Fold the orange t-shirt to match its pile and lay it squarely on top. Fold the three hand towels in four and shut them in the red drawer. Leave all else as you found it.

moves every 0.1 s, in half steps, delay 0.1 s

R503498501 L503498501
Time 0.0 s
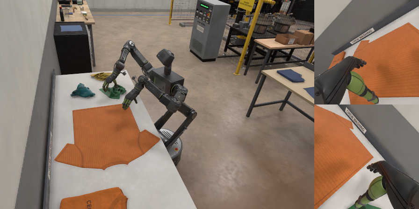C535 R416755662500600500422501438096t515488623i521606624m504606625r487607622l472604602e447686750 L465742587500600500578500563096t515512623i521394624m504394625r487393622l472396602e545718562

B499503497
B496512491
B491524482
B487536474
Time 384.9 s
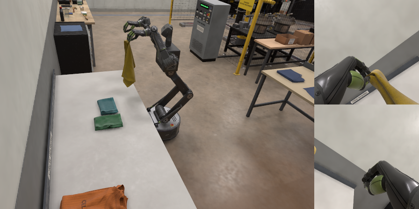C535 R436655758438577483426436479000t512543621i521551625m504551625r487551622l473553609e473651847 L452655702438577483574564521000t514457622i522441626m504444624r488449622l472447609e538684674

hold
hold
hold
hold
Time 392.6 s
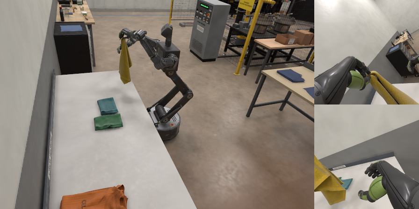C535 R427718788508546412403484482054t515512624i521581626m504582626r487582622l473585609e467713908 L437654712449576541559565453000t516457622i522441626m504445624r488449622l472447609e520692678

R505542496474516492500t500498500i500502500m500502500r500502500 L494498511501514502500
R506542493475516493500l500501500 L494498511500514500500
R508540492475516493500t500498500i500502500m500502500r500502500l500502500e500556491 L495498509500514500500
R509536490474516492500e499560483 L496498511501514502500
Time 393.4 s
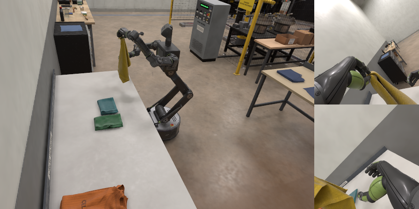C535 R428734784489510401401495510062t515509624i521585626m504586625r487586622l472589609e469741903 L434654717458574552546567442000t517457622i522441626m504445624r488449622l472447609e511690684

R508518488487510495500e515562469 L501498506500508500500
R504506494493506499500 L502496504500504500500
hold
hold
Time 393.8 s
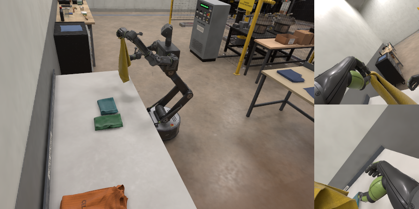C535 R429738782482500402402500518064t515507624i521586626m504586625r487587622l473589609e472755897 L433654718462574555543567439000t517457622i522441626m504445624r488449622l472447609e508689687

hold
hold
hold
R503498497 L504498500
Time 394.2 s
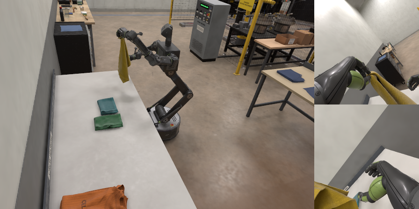C535 R429738782482500402402500518064t515507624i521586626m504586625r487587622l473589609e472755897 L433654718462574555543567439000t517457622i522441626m504445624r488449622l472447609e508689687

hold
L504498498
hold
hold
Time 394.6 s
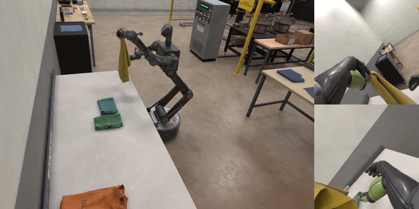C535 R429738781482500402402500518064t515507624i521586626m504586625r487587622l473589609e472755896 L433654718462574555543567439000t517457622i522441626m504445624r488449622l472447609e508689687

hold
hold
R503498501
hold
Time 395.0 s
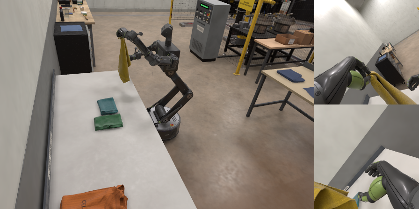C535 R429738781482500402402500518064t515507624i521586626m504586625r487587622l473589609e472755896 L433654718462574555543567439000t517457622i522441626m504445624r488449622l472447609e508689687

hold
hold
hold
hold
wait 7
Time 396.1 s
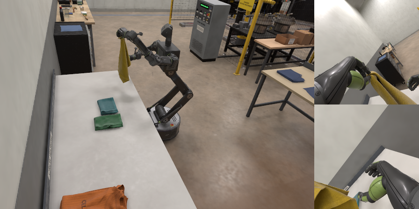C535 R429738781482500402402500518064t515507624i521586626m504586625r487587622l473589609e472755896 L433654718462574555543567439000t517457622i522441626m504445624r488449622l472447609e508689687

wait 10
R492498492500498500500t500501500i500499500r500499500l500499500e496508491
R481498482500494500500i499500500r500497500l500497500e494516481
R471498469500488500500t500506500i499498500m500498500e491522469
R463498460500486500500t500504500i500496500m500496500r500496500l500497500e485520461
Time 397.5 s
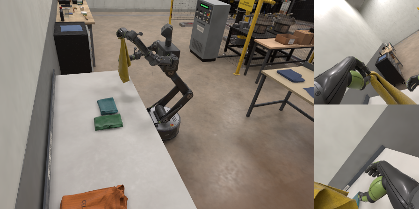C535 R427738779484500401401500516063t515508624i521586626m504586625r487586622l473587610e472757894 L433654718462574555543567439000t517457622i522441626m504445624r488449622l472447609e508689687

R463498455500486500500t500505500i500498500m500498500
R469498455500486500500t501511499i500494499m500496499r500497500l500497500
R474498455500486500500t500502500i500499500m500499500
R475498454500488500500t500508500i500494500m500496500r500497500l500498500
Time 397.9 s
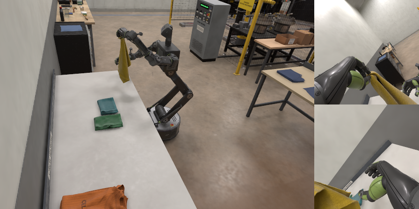C535 R420738769495500400400500505053t515515624i521582625m504582625r487582622l473584610e467759886 L433654718462574555543567439000t517457622i522441626m504445624r488449622l472447609e508689687

R481498452500492500500t499500500i500499500m501500500
R486496449500492500500t500506500i500496500m500498500r500497500l500498500
R490498448500492500500t500497500i500499500m500497500
R493498444500494500500t500498500i500497500m500496500r500497500l500497500
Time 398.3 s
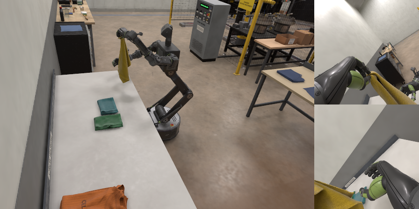C535 R416738760502500400400500498045t515520624i521579625m504580625r487579622l473582609e461757877 L433654718462574555543567439000t517457622i522441626m504445624r488449622l472447609e508689687

R498498442500494500500e477494449
R503496442500494500500i501500500m500501500l500498500e478492451
R506498454500496500500t500505500i500499500m500499500
R507498466500496500500t500499500i500500501m500500501
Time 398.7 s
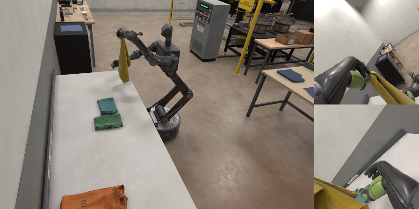C535 R415738746508500400400500492043t515518624i521576625m504577625r487576622l473578609e456756866 L433654718462574555543567439000t517457622i522441626m504445624r488449622l472447609e508689687

R504498485t500503500i500497500m500498500
Rt500498500i500499500
R501498502
Ri500501500
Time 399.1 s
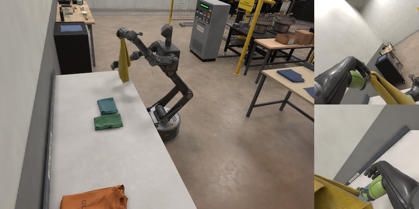C535 R416738741510500400400500490040t515520624i521574625m504576625r487576622l473578609e456757862 L433654718462574555543567439000t517457622i522441626m504445624r488449622l472447609e508689687

hold
hold
R502498504
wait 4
R503496497t500501500i500499500m500499500r500499500l500499500
R504496489m500499500r500497500l500498500
R507494482t501506500i500497500m500499500
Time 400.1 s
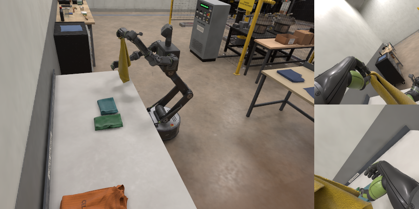C535 R416738740510500400400500490042t515518624i521575625m504575625r487576622l473578609e455757862 L433654718462574555543567439000t517457622i522441626m504445624r488449622l472447609e508689687

R510494478t500503500i500497500m500497500r500497500l500497500
R511494475t500506499i500496499
R509494476t500501500i500498500m500497500r500498500l500498500
R509496476t500504500i500498500m500499500
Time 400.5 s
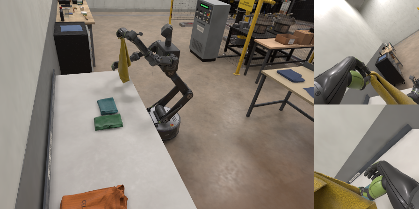C535 R417737736510500400400500490035t515522624i521572625m504573625r487573622l473575609e455757857 L433654717462574555543567439000t517457622i522441626m504445624r488449622l472447609e508689687

R508496474t500498500i500501500l500499500
R510496474t500499500i500501500m500499500e497496473
R511496475i500501500
R509496476i500499500
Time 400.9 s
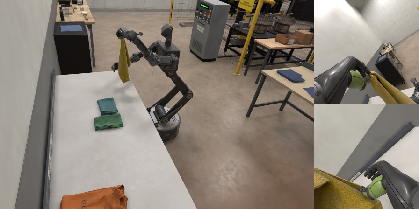C535 R419737729510500400400500490033t515524624i521571625m504571625r487571622l472574609e455758851 L433654717462574555543567439000t517457622i522441626m504445624r488449622l472447609e508689687

R510498478i500499500
R508498483
R508498488
R504496494
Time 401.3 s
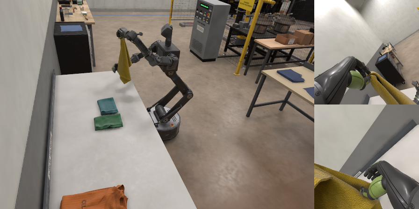C535 R421737725510500400400500490032t515523624i521570625m504571625r487571622l472573609e456758846 L433654717462574555543567439000t517457622i522441626m504445624r488449622l472447609e508689687

hold
hold
hold
hold
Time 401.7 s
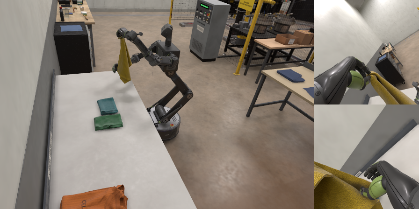C535 R421737723510500400400500490032t515523624i521570625m504570625r487571622l472573609e456758845 L433654717462574555543567439000t517457622i522441626m504445624r488449622l472447609e508689687

hold
R502498504
R502498505
hold
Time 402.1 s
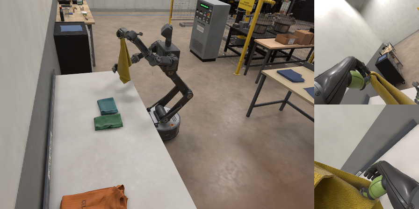C535 R421737723510500400400500490032t515523624i521570625m504570625r487571622l472573609e456758845 L433654717462574555543567439000t517457622i522441626m504445624r488449622l472447609e508689687

hold
hold
hold
hold
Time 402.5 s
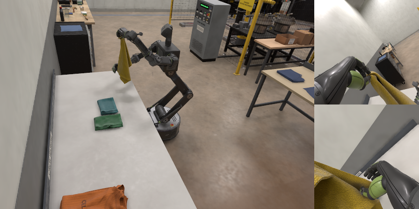C535 R422737724510500400400500490032t515523624i521570625m504570625r487571622l472573609e456759845 L433654717462574555543567439000t517457622i522441626m504445624r488449622l472447609e508689687

hold
hold
hold
hold
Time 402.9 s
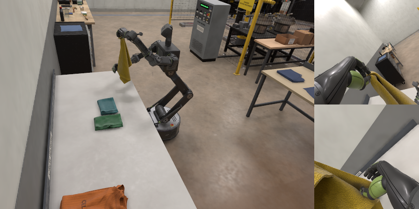C535 R422737724510500400400500490032t515523624i521570625m504570625r487571622l472573609e456759845 L433654717462574555543567439000t517457622i522441626m504445624r488449622l472447609e508689687

hold
Rt500503500i500497500m500497500r500497500l500497500
R502498499t500504500i500498500m500499500r500494500l500494500
Ri500496500m500496500l500496500
R502498499t500503500i500496500m500495500r500494500l500495500
R502498499t500503500i500496500l500496500
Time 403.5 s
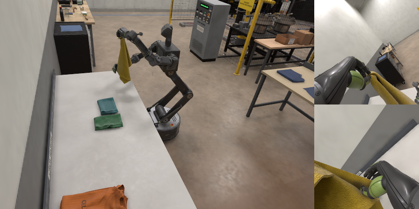C535 R422737723510500400400500490027t515526624i521568625m504569625r487567622l472569609e456759845 L433654717462574555543567439000t517457622i522441626m504445624r488449622l472447609e508689687

R504498500t500503500i500496500m500495500r500495500l500494500
R504498500t500503500i500496500m500495500
Rt500503500i500495500m500495500r500495500l500495500
R502498499t500503500i500495500m500495500
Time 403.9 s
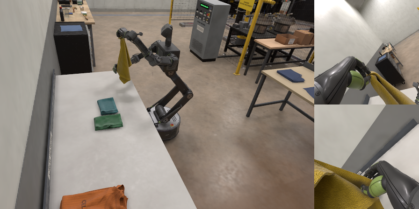C535 R422737722510500400400500490017t515530624i521562625m504562625r487561622l472563610e456759844 L433654717462574555543567439000t517457622i522441626m504445624r488449622l472447609e508689687

Rt500499500i500495500m500495500r500494500l500494500
R502498499i500495500m500495500r500494500l500494500
Ri500495500m500495500r500494499l500494500
Ri500495500m500495500r500494499l501494500
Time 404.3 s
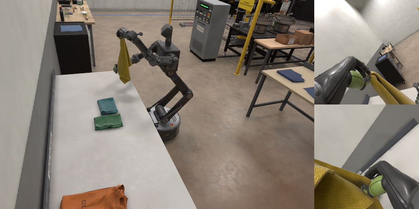C535 R422737722510500400400500490010t515531624i521557625m504556625r487556622l472558610e456759843 L433654717462574555543567439000t517457622i522441626m504445624r488449622l472447609e508689687

Ri500495500m500495500r500494500l501494500
Ri500495499m500495500
Rt500501500i500495499m500497500
Rt500511498i499495498m500498499
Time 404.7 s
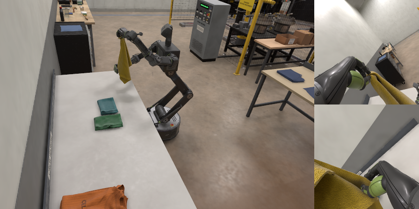C535 R422737722510500400400500490005t515530624i521550626m504549626r487548622l473550610e456759843 L433654717462574555543567439000t517457622i522441626m504445624r488449622l472447609e508689687

Rt501520494i499492496m500496497
Rt502524492i499489495m500495497
hold
Rm501495498
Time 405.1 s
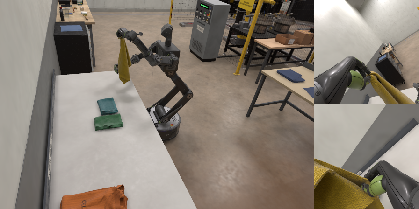C535 R422737722510500400400500490000t516534624i521549625m504547624r487547622l473549610e456759843 L433654717462574555543567439000t517457622i522441626m504445624r488449622l472447609e508689687

Rt501521492i497487495
Rm501494497
Rt501521492i495487494
Ri493489495m500493497
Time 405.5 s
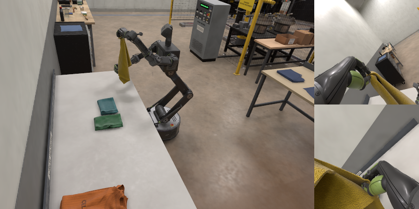C535 R422737722510500400400500490000t516537624i526547625m504547625r487547622l473549610e456759843 L433654717462574555543567439000t517457622i522441626m504445624r488449622l472447609e508689687

hold
Rt503521492i498486494
hold
hold
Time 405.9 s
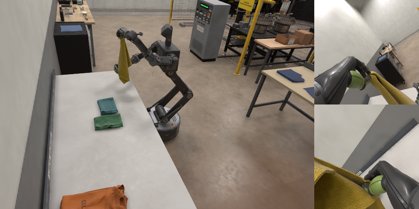C535 R422737722510500400400500490000t513537623i519549625m503546625r487547622l473549610e456759843 L433654717462574555543567439000t517457622i522441626m504445624r488449622l472447609e508689687

Ri502486494
hold
hold
Rt503523491
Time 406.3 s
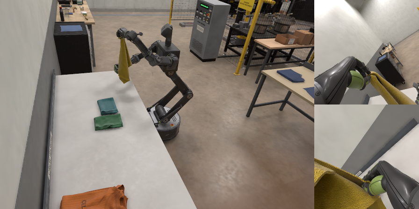C535 R422737722510500400400500490000t515536624i523547625m502546625r487547622l473549610e456759843 L433654717462574555543567439000t517457622i522441626m504445624r488449622l472447609e508689687

hold
hold
hold
hold
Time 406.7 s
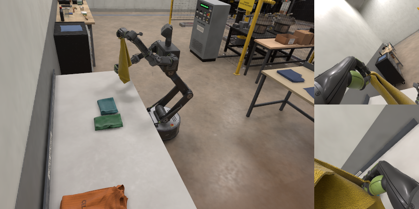C535 R422737722510500400400500490000t515536624i523547625m502546625r487547622l473549610e456759843 L433654717462574555543567439000t517457622i522441626m504445624r488449622l472447609e508689687

hold
hold
hold
hold
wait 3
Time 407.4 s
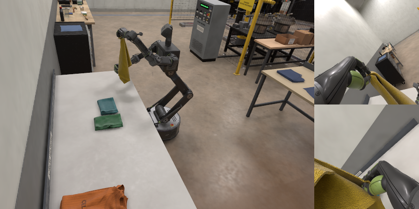C535 R422737722510500400400500490000t515536624i523547625m502546625r487547622l473549610e456759843 L433654717462574555543567439000t517457622i522441626m504445624r488449622l472447609e508689687

hold
Re503504497
R503498501e515520489
Re527534482
Re533538477
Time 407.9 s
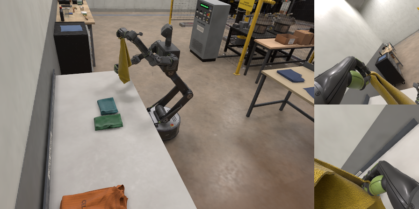C535 R422737721510500400400500490000t515536624i523547625m502546625r487547622l473549610e458761842 L433654717462574555543567439000t517457622i522441626m504445624r488449622l472447609e508689687

R502498504e535536476
Re534534474
R501496506502500499500e528526479
R498486521504496500500e501502506 L504500500500496500500
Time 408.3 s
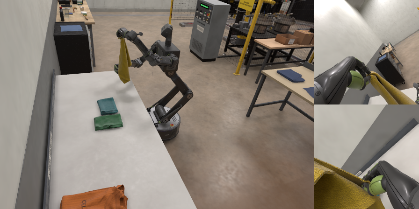C535 R422737722510500400400500490000t515536624i523547625m502546625r487547622l473549610e465769838 L433655717462574555543567439000t517457622i522441626m504445624r488449622l472447609e508689687

R495474539504492500500e470474542 L509502496500492500500
R489458559507488501500 L511506491500488500500
R485450570510484502500 L512508488500486500500
R488444571512480503500 L512510488500484500500
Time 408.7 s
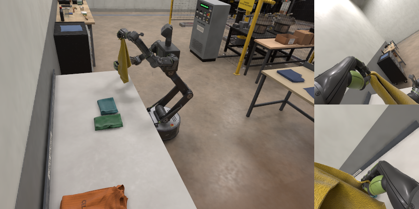C535 R421732729515504401401500485000t515536624i523547625m502546625r487547622l473549610e461765845 L434655716459574553546567442000t517457622i522441626m504445624r488449622l472447609e511691684

R490444566512480503500 L514512487500484500500
R492444560512482503500 L513514485500484500500
R493444553513482505500 L512512488500484500500
R494442546517484510500 L510512489500484500500
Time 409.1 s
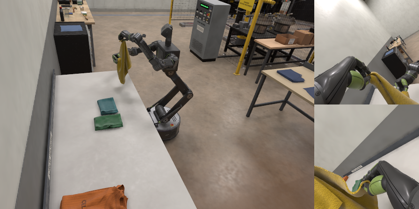C535 R418721744529515406405500470000t515536624i523547625m503546625r487547622l473549610e450745863 L437659712452574547553567448000t517457622i522441626m504445624r488449622l472447609e518696678

R496444541520486515500 L511512491498484501500
R500446535521488517500 L511514491497484499500
R502444534521488519500 L511514491499486498500
R502444530522488521500 L511514491499486498500
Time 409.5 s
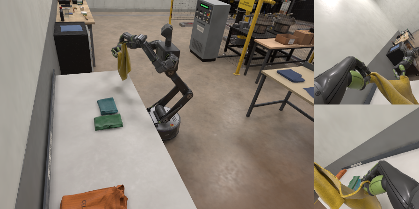C535 R417711751535529411408495462000t515536624i523547625m502546625r487547622l473549610e446727871 L438662709448575541559566454000t516457622i522441626m504445624r488449622l472447609e524699674

R499444529522490521500 L509514492499486498500e529506487
R501444526522490521500 L509514492499486498500
R503446523521490519500 L509516492498484501500
R504446518521488519500e496446482 L508518494499484498500
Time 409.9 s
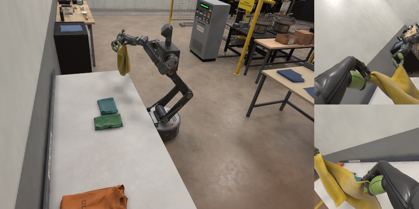C535 R417699758535551422413487452000t515536624i524547625m502546625r487547622l473549610e445716871 L440666706444576534565565461000t516457622i522441626m504445624r488449622l472447609e530700672

R503444512520490522500e497444479 L507516497499486498500e523506492
R504444509520496522500e499444478 L507516497499486498500
R503440507519502522500 L505516498499484498500
R504450505519506522500 L505524496499484498500
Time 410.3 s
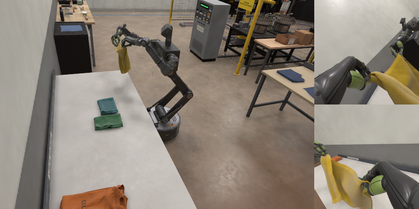C535 R417689761531566431418482446000t515537624i524547625m502546625r487547622l473549610e445704868 L441669705442576528569565467000t516457622i522441626m504445624r488449622l472447609e536701670

R506446504516510526500 L504518498499484498500
R506446504516512526500 L504520498499484498500
R506446504517512523500 L504520500497484499500
R505444502518512525500 L504522500499484498500
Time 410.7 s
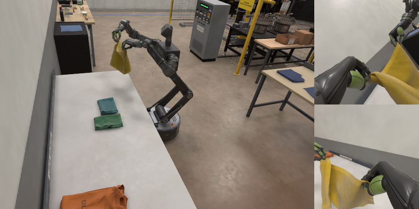C535 R416678762512579440419473448000t515537624i524547625m502546625r487547622l473549610e446693864 L441675703440578519574563477000t515457622i522441626m504445624r488449622l472447609e540703668

R507446501516510526500 L504522500499484498500
R505450502515510524500 L503522501499484498500
R505450502517512523500 L502522504499484498500
R506450499515514524500e524446476 L502520505498484496500
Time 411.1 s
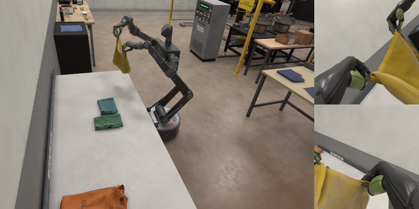C535 R416667762492586450420464451000t515537624i524547625m502547625r487547622l473549610e450682860 L442681702439578511577562486000t515457622i522441626m504445624r488449622l472447609e544704668

R506450499512518523500 L502518505498486496500
R505452498511522521500 L501518508499486498500
R505454491511522519500 L501520508499486498500
R503456488511522519500 L500520509500486496500
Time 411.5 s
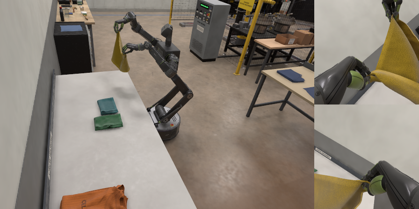C535 R416657761471588461421455458000t515537624i524547625m502547626r487547622l473549610e455671854 L442685703440580504579561494000t515457622i522441626m504444624r488449622l472447609e544704668

R503456488511524519500 L500520509500486496500
R504456485509524520500 L499518512498486496500
R504458485508522518500 L499518512498486496500
R503466488506518515500 L499512512499488498500
